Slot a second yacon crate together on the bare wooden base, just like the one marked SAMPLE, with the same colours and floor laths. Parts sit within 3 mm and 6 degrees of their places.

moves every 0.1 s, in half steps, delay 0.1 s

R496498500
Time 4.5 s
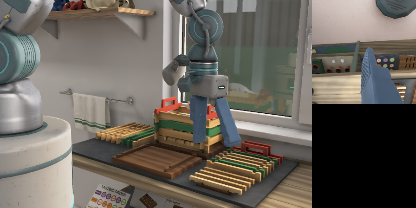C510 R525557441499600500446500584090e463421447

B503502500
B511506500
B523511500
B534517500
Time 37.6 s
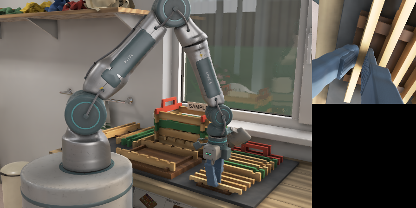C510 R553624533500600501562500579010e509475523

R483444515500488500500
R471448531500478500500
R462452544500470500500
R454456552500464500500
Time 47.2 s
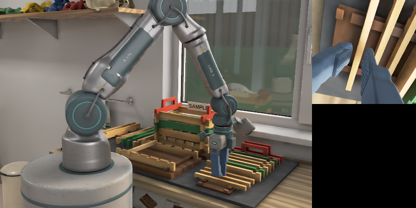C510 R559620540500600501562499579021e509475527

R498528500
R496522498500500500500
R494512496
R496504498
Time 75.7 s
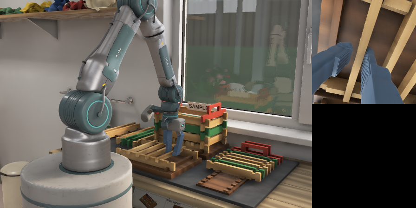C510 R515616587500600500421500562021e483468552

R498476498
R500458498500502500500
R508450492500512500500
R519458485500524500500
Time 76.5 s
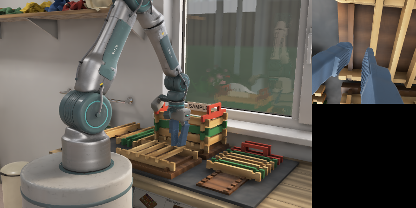C510 R523603582500600501442499581021e480463542

R543486472500540500500
R545490472500538500500
R547494472498538500500
R547494474498538500500
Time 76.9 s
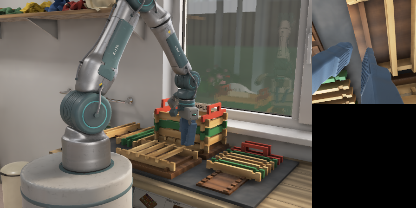C510 R533602576499600501467499594021e484464539

R547496476500538498500
R547498476500538498500
R549500476500540498500
R551502478500540500500
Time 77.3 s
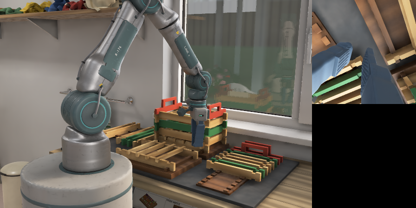C510 R543601572499600501495499600021e489466538

R551504480500538500500
R553504482500538498500
R555506483498538498500
R557508483498538498500
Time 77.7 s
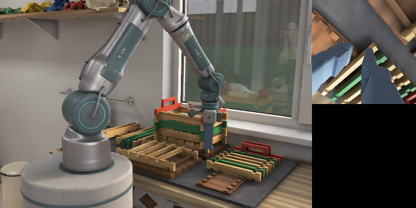C510 R554603568499600501523499597021e496469537

R559512481500538500500
R559516481500538498500
R559518479500536498500
R555520481500532498500
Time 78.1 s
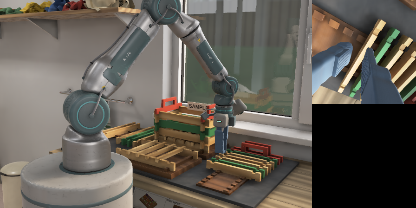C510 R565606565499600501546500589021e502473537

R549522482500528498500
R539524486500522498500
R522524491500514498500
R506522498
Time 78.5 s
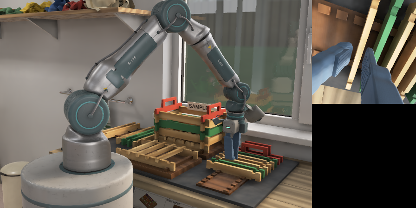C510 R575611562499600501562500579021e510479536

R498514500
hold
hold
hold
hold
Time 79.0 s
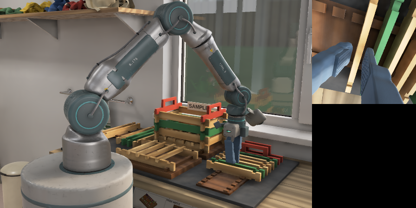C510 R576614561500600501562499578021e512481537

hold
R496496502
hold
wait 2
R498510502500498500500
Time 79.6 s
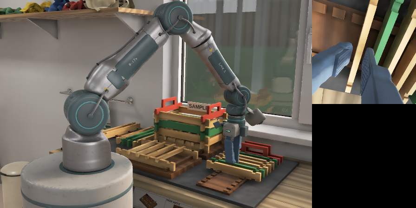C510 R575614562500600501562499578021e512481537

R498526502
R498540502
R498544500
R496534498500500500500
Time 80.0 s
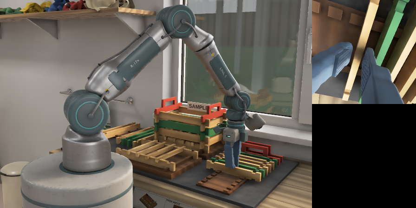C510 R575621562500600501562499579021e516485538

R494518496
R496504496
hold
hold
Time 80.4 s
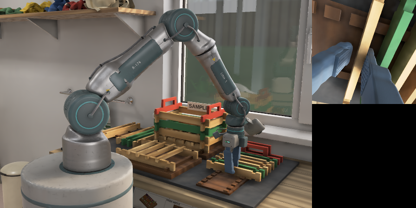C510 R575624561500600501562500579021e517487538

R498498502500500500479
hold
hold
hold
hold
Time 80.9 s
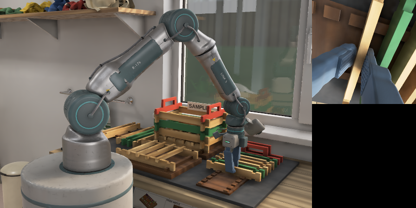C510 R575624561500600501562500579011e517487538

hold
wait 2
R498462500
R498428500500498500500
R490416502500492500500
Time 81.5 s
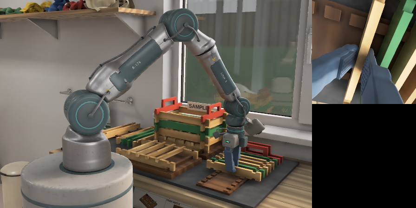C510 R575620562500600501562499579011e514483537

R480432503500484500500
R474448509500476500500
R467456510500470500500
R461466510500466500500
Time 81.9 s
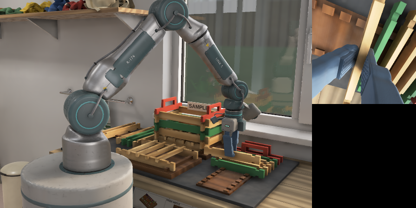C510 R572608562500600501553499585011e508477536

R459472510500462500500
R457480512500462502500
R457484514500462502500
R455488514500462500500
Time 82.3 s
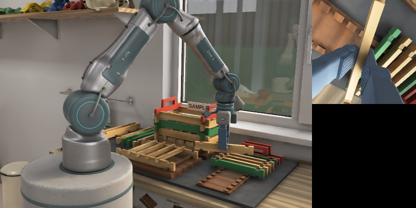C510 R563602565500600501526499597011e499471536

R453492514500462500500
R453494516500462500500
R455496516500462502500
R453498516500462502500
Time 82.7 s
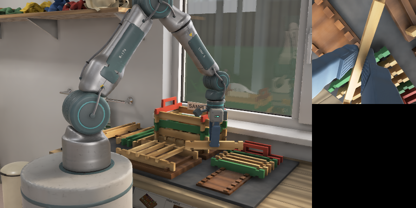C510 R554601568500600501498499600011e494468537

R453498514500462500500
R453498516500462500500
R451500516500462500500
R449502518500462502500
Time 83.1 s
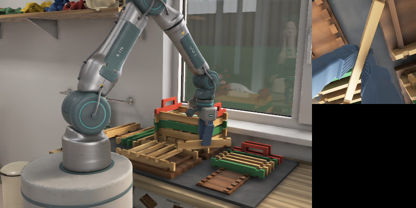C510 R546601571500600500474500597011e490466537

R449500518500462502500
R449502518500462502500
R451506518500462500500
R453508518502462500500
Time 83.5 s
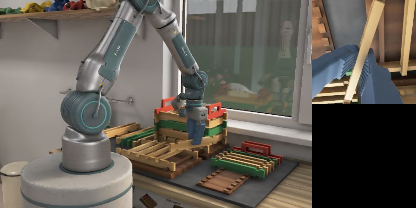C510 R535602575499600500445500584011e485464540

R455510516502462500500
R463512512500464502500
R470516509500468502500
R484522505500482500500
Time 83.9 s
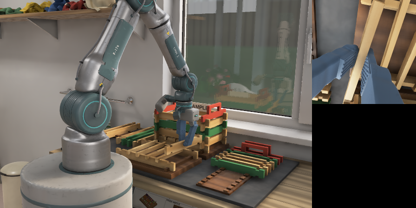C510 R526605578499600500425500566011e483464542

R492524502500494500500
R498514498
hold
R498496498502500500500
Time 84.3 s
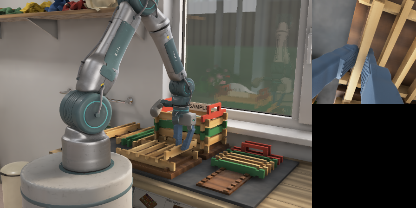C510 R525609579499600500421499562011e484465544

R498498498
hold
R500500498
R500508498
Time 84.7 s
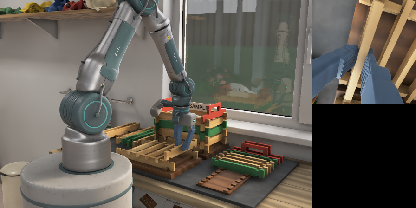C510 R525609579499600500421499562011e484465544

R500516498498500500500
R500520498
R500520498
R498518498
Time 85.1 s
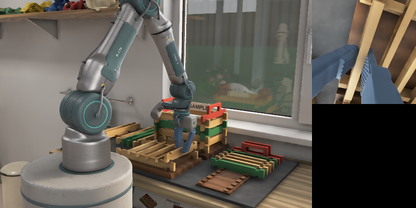C510 R525612579499600499421499562011e487468546

R498514498
hold
hold
hold
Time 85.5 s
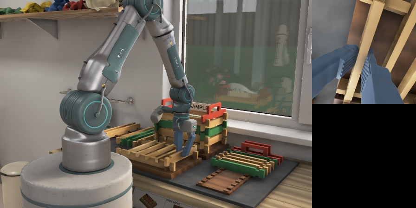C510 R525615579499600499421499562011e488469547

hold
hold
R498498500500500500510
R496498502500500500509
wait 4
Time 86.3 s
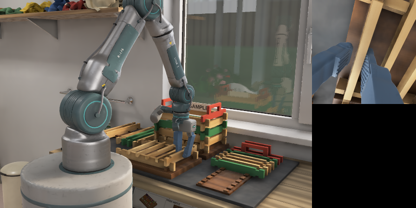C510 R525615579499600499421499562020e488469547

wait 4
R500498496
hold
hold
hold
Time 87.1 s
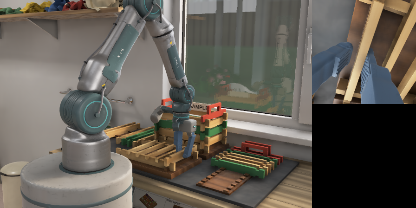C510 R525615579499600499421499562020e488469547

R498466498
R500438498500498500500
R508426496502490500500
R520438495500482500495
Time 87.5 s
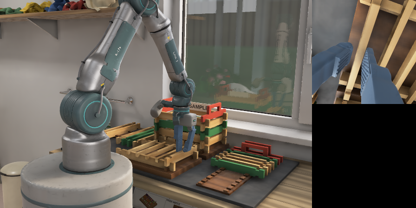C510 R526605579499600500420499560020e483464542

R532448495500474500500
R540458496500470500500
R544466494500466500500
R548474492498462498500
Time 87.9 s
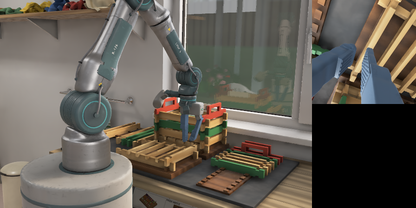C510 R534597578499600500409499542015e482463538

R550482492498460498500
R552490492500462500500
R552496492500462500500
R552500492500462498500
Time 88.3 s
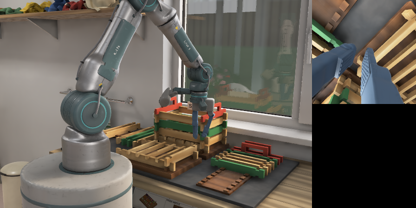C510 R545595577499600500401499514015e487465538

R550504492500462498500
R550506492500462498500
R550508492500462498500
R550510492500462498500
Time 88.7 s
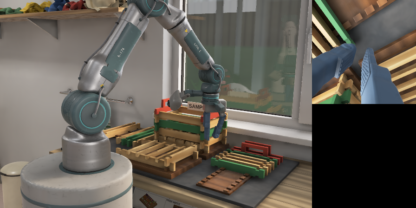C510 R556596575500600500401500486015e494468539

R550514492500462500500
R552514492500464500500
R550518494500464498500
R550520494500462498500
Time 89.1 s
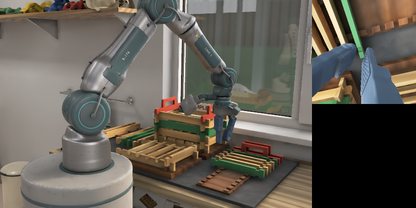C510 R567600574499600500408499460015e502474540

R550522494500462498500
R550524492500462498500
R546526492500462498500
R544530494500462498500
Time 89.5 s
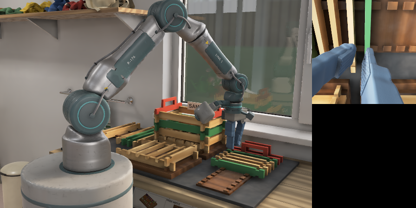C510 R577605573499600501423500436015e510481541

R538530496500464498500
R530530495498470498500
R516528497500482498500
R504524498500494498500
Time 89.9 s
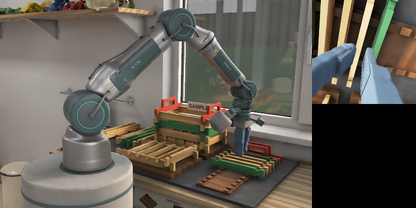C510 R584611572499600500438499422015e515486542

R498514500
hold
hold
hold
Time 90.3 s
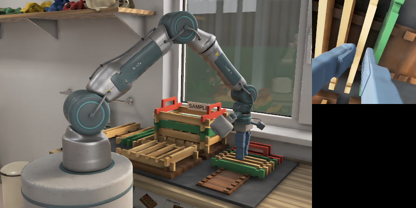C510 R584614572500600500438500421015e517488542

hold
hold
hold
R498496502
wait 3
R496510498
R496524498498500502500
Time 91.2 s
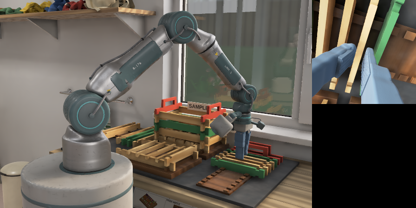C510 R584614573500600500438500421015e517488543

R496538500
R500542502
R500532500
R500516500
